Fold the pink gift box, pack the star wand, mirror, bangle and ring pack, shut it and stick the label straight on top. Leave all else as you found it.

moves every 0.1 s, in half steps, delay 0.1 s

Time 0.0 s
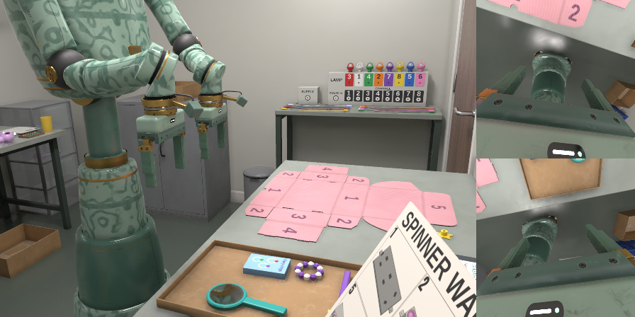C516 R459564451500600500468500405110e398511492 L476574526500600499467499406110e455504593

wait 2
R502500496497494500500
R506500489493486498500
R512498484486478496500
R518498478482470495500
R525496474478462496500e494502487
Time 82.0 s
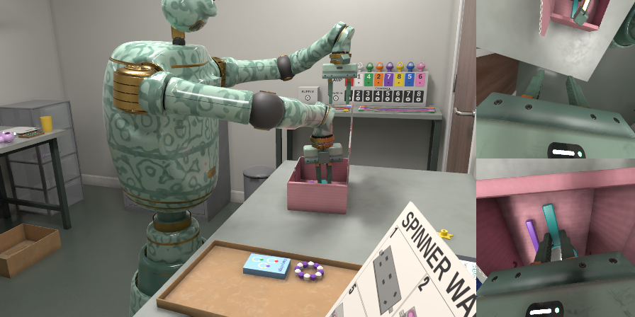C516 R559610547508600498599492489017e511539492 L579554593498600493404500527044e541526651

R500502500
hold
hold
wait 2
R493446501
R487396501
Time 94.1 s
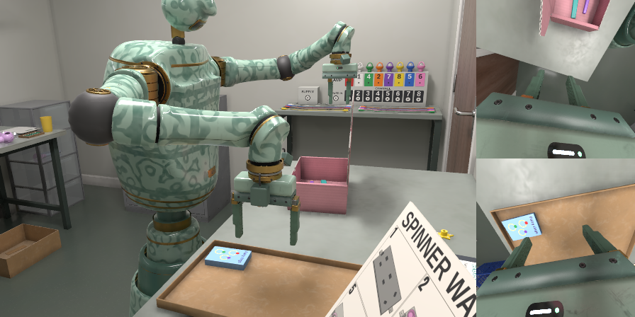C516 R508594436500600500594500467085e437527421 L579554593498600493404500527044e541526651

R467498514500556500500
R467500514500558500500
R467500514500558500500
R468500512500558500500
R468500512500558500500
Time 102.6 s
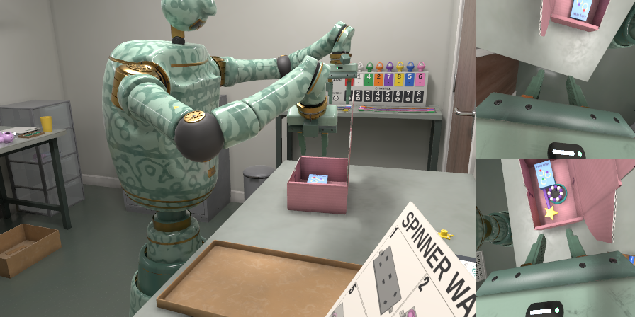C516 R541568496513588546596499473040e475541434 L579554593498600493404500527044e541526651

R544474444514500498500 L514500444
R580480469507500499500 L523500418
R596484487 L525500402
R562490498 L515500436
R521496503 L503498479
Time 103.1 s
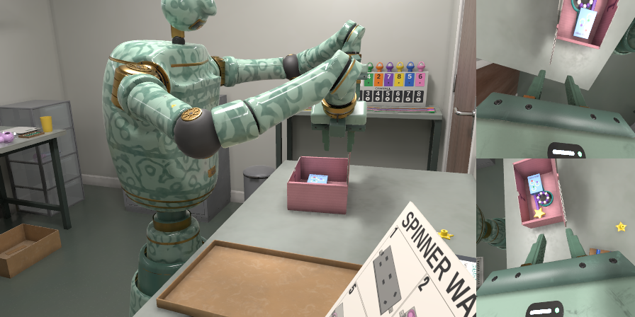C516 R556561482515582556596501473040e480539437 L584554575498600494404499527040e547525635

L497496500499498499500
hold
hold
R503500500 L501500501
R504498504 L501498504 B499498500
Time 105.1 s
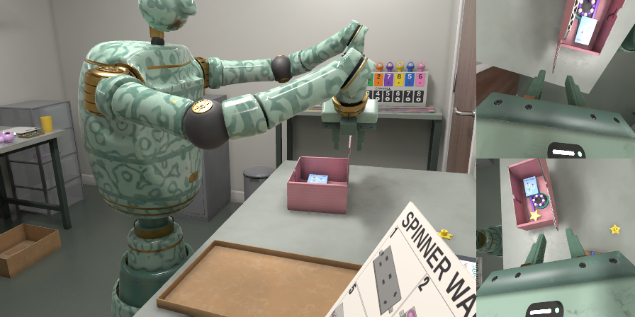C516 R559561483515582555596500473040e482536439 L584554573498600493404500526040e534525621

R522500521 L522498521 B492486500
R520500519 L519498518 B493487499
R520498519 L519500518 B493488499
R519498518 L519500518 B493489500
R515498516 L516498518500500500500 B494490501
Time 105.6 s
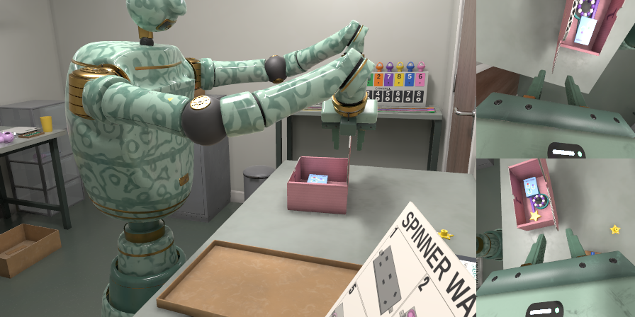C516 R559561482516582555596500473040e481534441 L584554573498600493404500527040e528525614

R513498515500500500500 L513498515 B495491500
R515500514 L512500513 B495492500
R512500511 L511500512 B496493500
R507498510 L508498509 B497494500
R504498507 L505498506 B498496500
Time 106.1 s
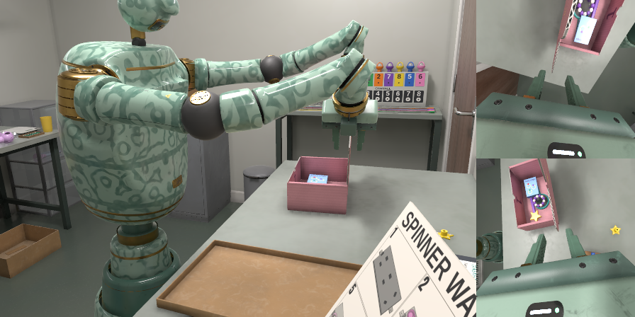C516 R559561483515582556596500473040e480532443 L584554573498600493404500526040e525524608

R504500504 L503498503 B498497500
L503500503
hold
hold
R500498500
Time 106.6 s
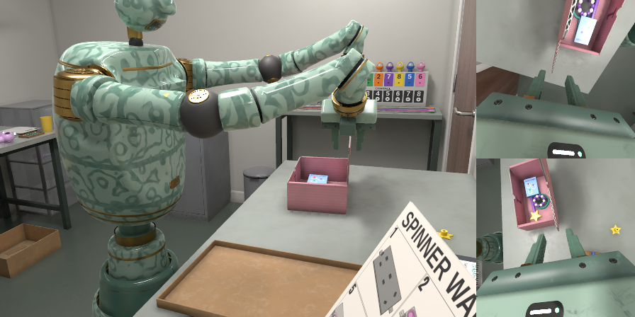C516 R558561483515582555596500473040e480532444 L584554573498600493404500527040e524524606

hold
hold
hold
R504520513500500500490 L500526497500500500490
R508542527 L500552492
R509552534 L502562490
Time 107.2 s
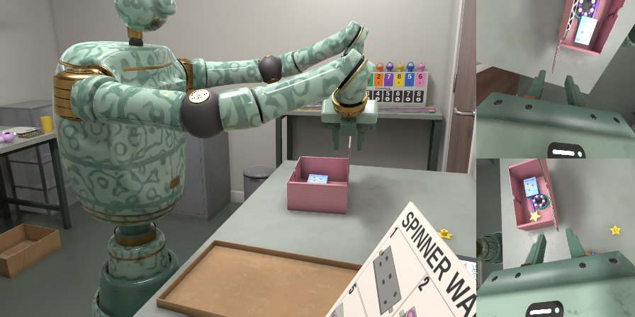C516 R559562484515582555596500473031e480533444 L584557573498600493404500527030e524525607

R508548530500502500470 L500556492500502500470
R502528517 L499532496
L499510499
R501508504
R501508504500502503500 L500510497500496500500
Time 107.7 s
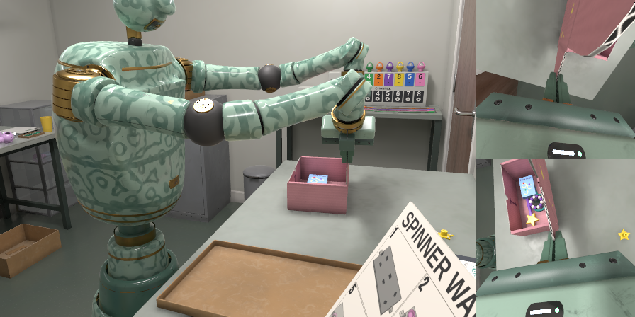C516 R560571489516582555596499472002e481537448 L584567571499600493404501527002e523531606

R495508507499516501500 L492510500500482500500
R487508509499534501500 L484510501500466500500
R481508512499546501500 L480510499500454500500
R479508516500552503500 L477510499499448501500
R478510520499556501500 L475510496500444500500
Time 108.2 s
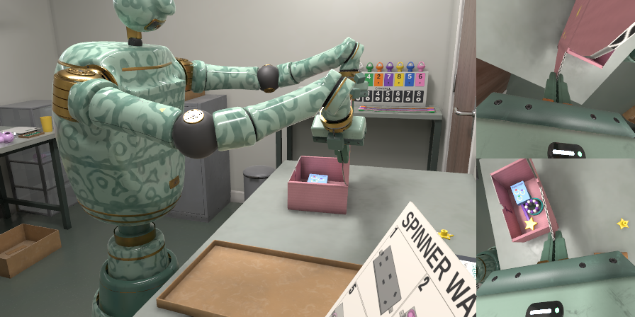C516 R558571490529582550588499452002e475541439 L581567572501600493400501505002e522532612

R478510523499558501500 L473510494499440499500
R479510524500558500500 L474510492497440497500
R483510526500558500500 L474510489497440497500
R486510526500558500500 L475510487496438498500
R487510528500558500500 L475508485496438498500
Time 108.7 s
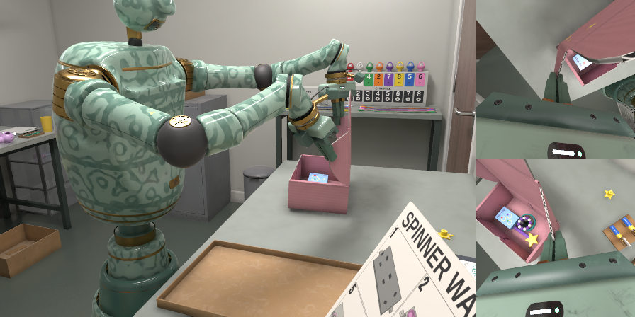C516 R552571496554579527549497413002e471542432 L574567570507599493412503452002e519532621

R490510528501558499500 L480508483496440498500
R493510528501558499500 L481508482496440498500
R497510527501556499500 L485508481496442498500
R500510524503554497500 L487508482495444497500
R500512521502546493500 L488510484493450495500
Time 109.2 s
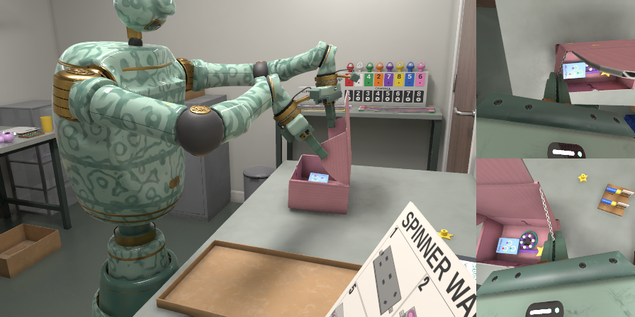C516 R549572504564577496495498400002e478539444 L568568565514599494451502413002e518529624

R496514517501538489500 L488512489493460490500
R490520509495522480500 L483518499493476480500e483524529
R484526503492508473500 L478524509492490473500e471532548
R482530500490504468500 L475528511492496467500
R482532500489504464500 L477532513492498464500
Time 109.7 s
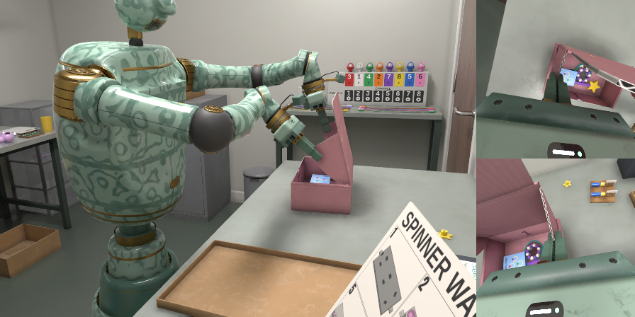C516 R547575509574563477469501405002e482542453 L563572563532594491477498403002e514533631

R480534499488502463500 L478536514492498461500
R483534499486500464500e488536508 L479534513491498463500
R489520497491502478500e494520508 L487520509496498477500
R495508497
hold
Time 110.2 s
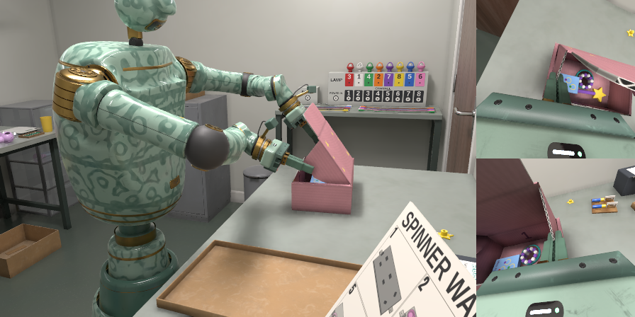C516 R543583510590534474472502404002e479551454 L557580564561577482474498403002e503540643

L501500504
R499502496500502500500 L501500504500496500520
R499502493499500501500
R498502491497498500500 L497496505501498501500
R497502494499496501500 L478470509504500502500
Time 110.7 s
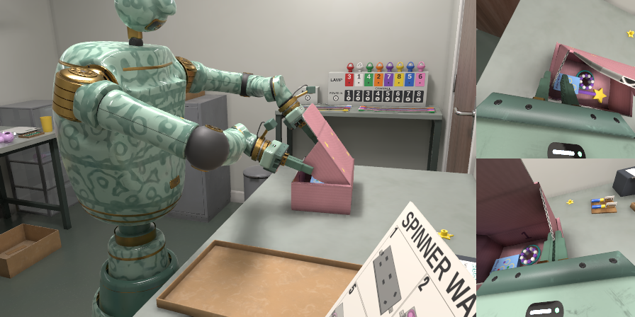C516 R543583510590534474472501404002e479551454 L557580565561577482475497403022e503540644

L464442519505504503540
L477430537512516508540
L500430554523530514518
L517432555529538517500
L523436544530540516500
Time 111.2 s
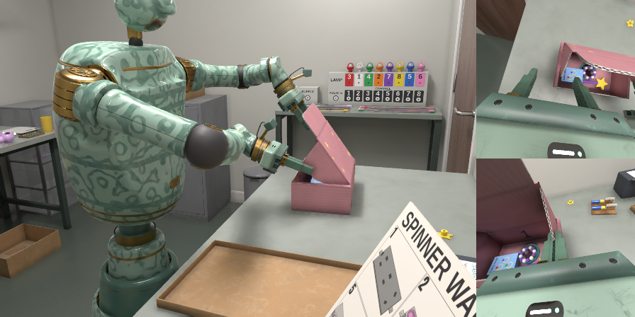C516 R543583509591534475474499404002e479550453 L553566573554582484463506407070e499531649

L525444518529544514500
L529450496525546513500
L531456480523548511500
L530458470523548511500
L529460463522548510500
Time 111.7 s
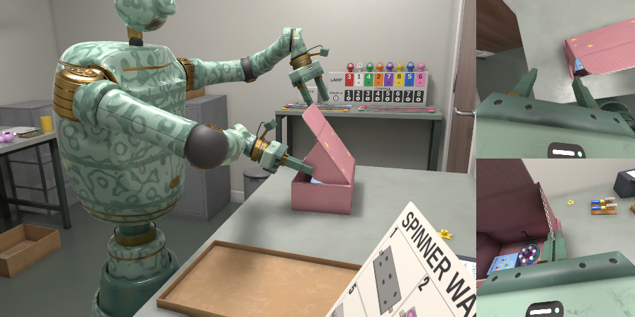C516 R543583509591534475474499404002e479550453 L561551577537592487427520435070e506525642

L526464460521548508500
L515472451519546507500
L505480439518544505500
L493488423517542504500
L481498410514540504500
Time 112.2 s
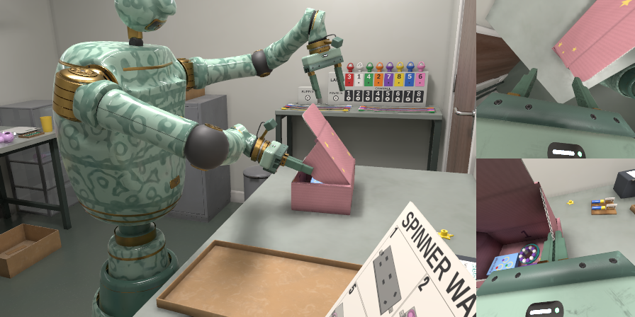C516 R543583509591534475473499404002e479550453 L566542564524597492405521478070e518519624

L470506398511538503500
L465512392510538502500
L462512389507538502500e517506415
L463512396507534502500e513508410
L477508435504520502500
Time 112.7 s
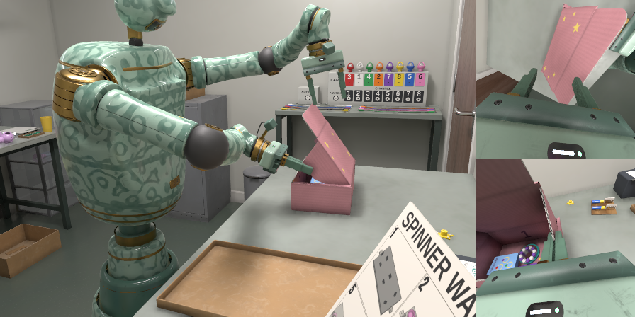C516 R543583509591534475474499404002e479551453 L558544536518598495403519517070e524517601

hold
L499500501
L500500503500500500500
hold
R500502497503502500500
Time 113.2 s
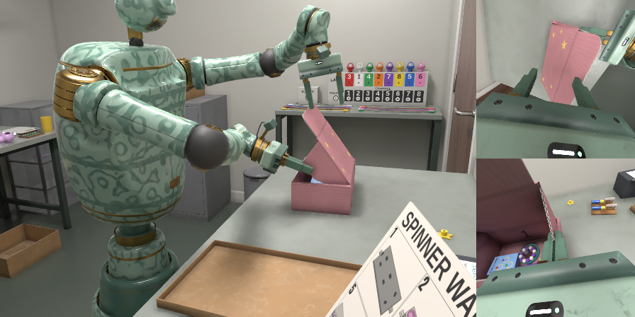C516 R543583509591534475473499404002e479551453 L555545528517598495405517527070e525517594

R500504497501504501500 L497506500500504500500
R499506499500508500500 L492516500500506500500
L481526503
L471534507
R500504497 L471544507500500503500
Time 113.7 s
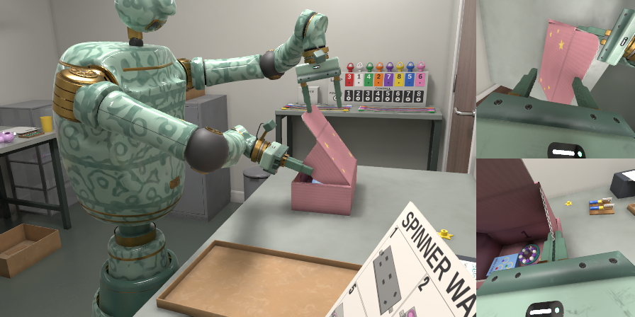C516 R543584509590532472470499405002e479553454 L553548528517598495406517529070e525520595

L478554506
L490562504501500504500
L500564500501500504500
L510558496503500506500
L519550494504500507490
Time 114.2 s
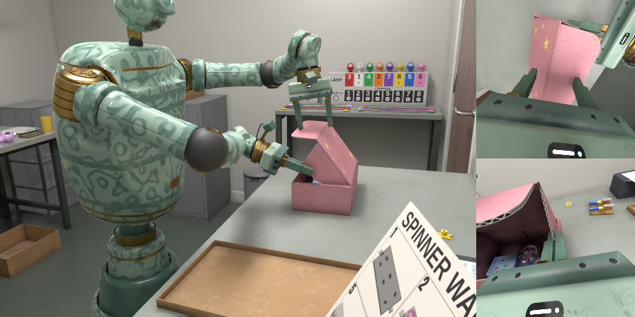C516 R543584509590532471470499405002e479553454 L548562530513599496405514530070e525528599

L523546493504500510500
L523540493504500510500e497530476
L522526494497498494500
L519514497493498477500
L516510497490500468500
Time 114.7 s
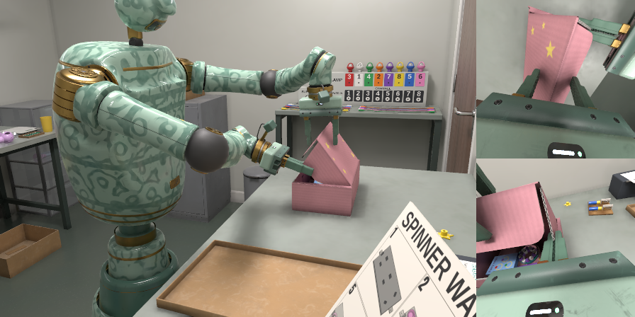C516 R543584508590532471469499405002e479553455 L553573528509599497405510530060e524537595

L517508498491500466476
L517504498491498466500
L519498497491498466500
L517496495491500466500
L517496495492500467472
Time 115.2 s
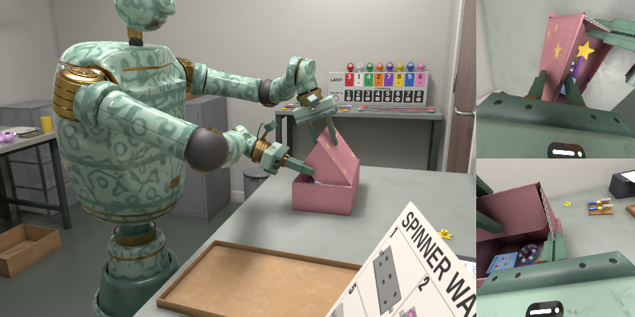C516 R543584508590532471469499405002e479552455 L557574527536593488412538528037e522544600

L511498498494498478500
hold
L503500500
L503500500501500501500
L497502503504500513500
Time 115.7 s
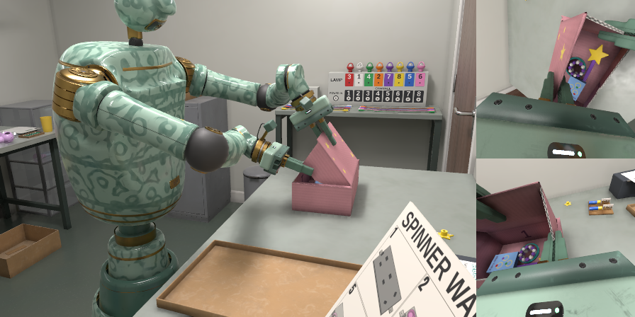C516 R543584509590533471470499405002e479552454 L559573526550585484419552526009e521547603

L491504502506500524500
L487504504508500530500
R497504500 L483506505510500532523
R497512500498500491500 L470512508509500534500
R496520501494500481516 L464510511508498536528
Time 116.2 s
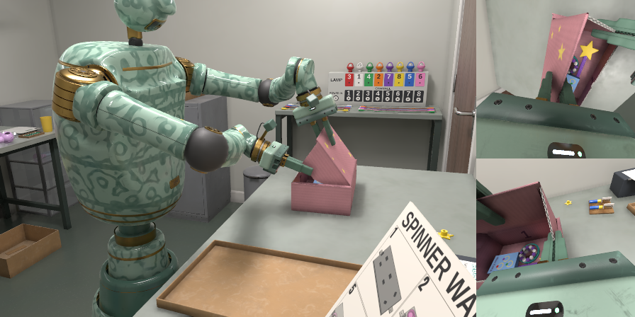C516 R542584509590533472470500405002e479552454 L556574527533594490411534529029e522542600

R496514501496500487500 L474506507504498523500
R497504500 L490500501502500509500
hold
R496498501
R474492507e496510501
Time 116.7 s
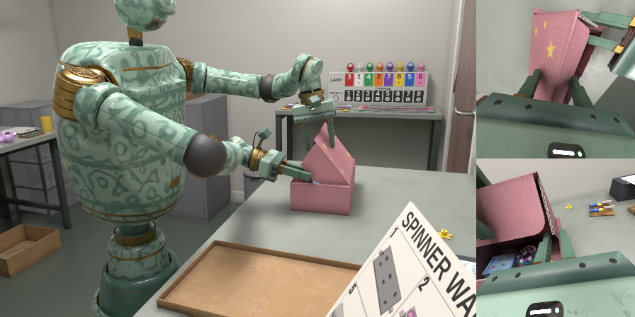C516 R542587509593524471470500405018e478556455 L551575528517598495406518529057e523539598

R451488514
R442486520e474552504
R445484517497498503500e466562504
R469484498482490510500e481524485 L496506501499500496500
R494482481469480520500 L493508501496500490500
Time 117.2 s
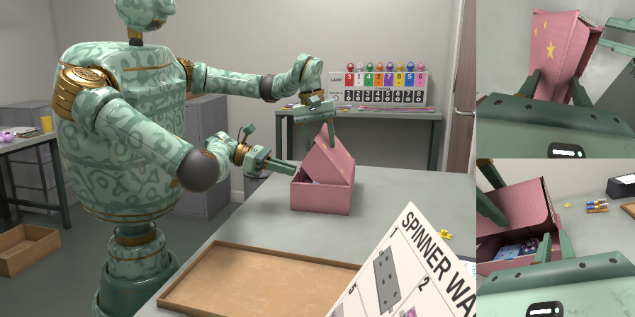C516 R530583513593525472471499404018e472565456 L551575528517598495406518529057e523539598

R506482476463476525500 L493510501496500490500e492524512
R504482478462476526500 L493512501496500490500
R500484476462476526500 L493514501498500489500
R496486474460474528500e511428461 L494514503496500487500
R493486474462474529500e508426464 L494516503496500487500
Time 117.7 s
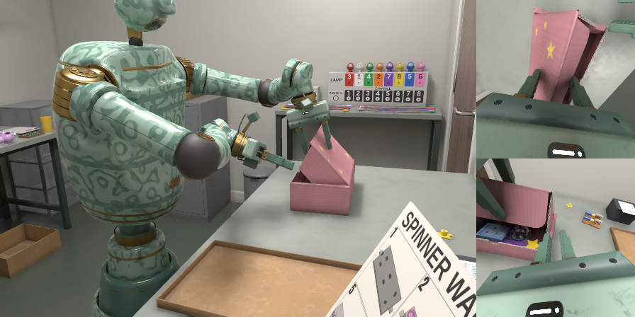C516 R530579507591538481496463407018e475552445 L550577529527596492408528529057e522544602

R493486477466478525500e503436470 L494514503496500490500
R495490486479486516500 L496510501497500494500
hold
hold
hold
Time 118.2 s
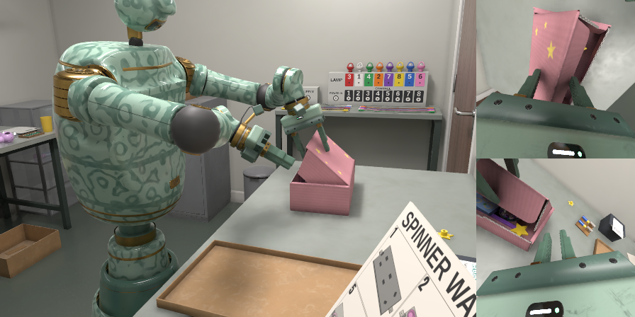C516 R528576502586549485519442421018e476538438 L548580529534593489411536528057e521547604

R495496491487492509500 L497508500499500496500
R491490481474484518500 L494512500496500490500
R488488478469482520500 L494514500498502489500
R488488478471480521500 L493514498498502489500
R490488477471480521500 L493514498496500490500
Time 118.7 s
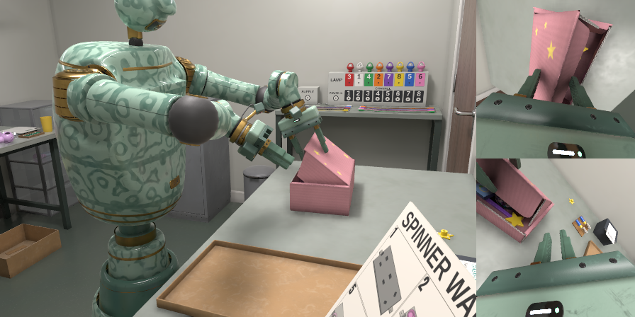C516 R527575499582556485533433433018e475532436 L548581529540591488414542528057e519549606

R488488478469480522500 L492514497496500490500
R490488477469480522500 L493514498495502488500
R491488475471480521500e492458491 L494514500495502488500
R493488477471480521500 L496516501496500487500
R493488480472482520500 L496516501498500491497
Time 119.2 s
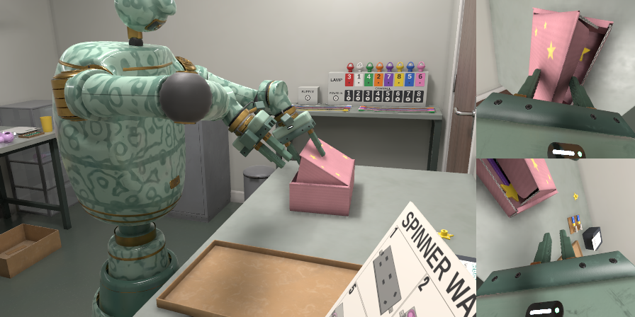C516 R524572492572567482558427463018e473521432 L546584529550585484419552526057e517554608

R495494488482490513500 L493514501504500513500
R499498496 L490512501511500536500
L493510501512500540500
L493510501511502536500
L493510501510502532500
